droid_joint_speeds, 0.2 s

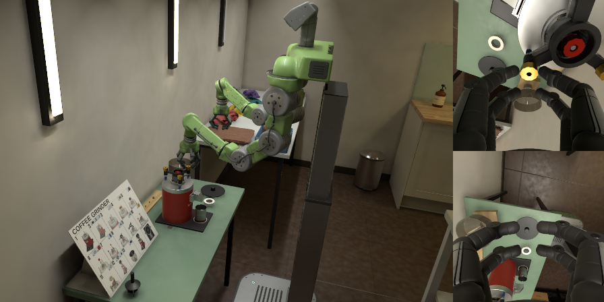R joints 28 -6 66 54 118 150 -102, 471 -406 1050, 0 0 -100, -98 -21 0, 20, tips 19 -18 131, 18 18 130, -18 18 130, -18 -18 130. L joints -19 2 34 77 146 126 6, 519 -7 994, 13 -24 -96, 88 47 0, 26, tips 18 21 147, 18 -21 147, -18 -19 146, -18 19 146. Torso joints 847. Base. Camera -53 1595 1811, 21 -89 -40, -96 -26 7

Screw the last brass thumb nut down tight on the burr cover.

[0.00, 0.00, 0.00, 0.00, 0.00, 0.00, 0.00, 0.84, 0.000, 0.000, 0.000, 0.000, 0.000, 0.000, 0.000, 0.000, 0.000, 0.000, 0.000, 0.000, -0.02, -0.02, -0.02, 0.04, -0.03, -0.05, 0.27, 0.84, 0.000, -0.021, 0.000, 0.000, 0.020, 0.000, 0.000, 0.018, -0.001, 0.000, -0.017, 0.001, 0.000, 0.000, 0.000, 0.00]
